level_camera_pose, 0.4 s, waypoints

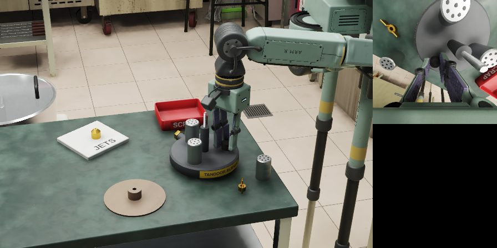R 98 745 1243, 0 100 0, -74 0 67, 21. Base. Camera 803, 0 49 87, 100 0 0
R525686561500600500426500567021 B500500500

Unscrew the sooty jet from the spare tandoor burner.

R524687560500600500402500482000
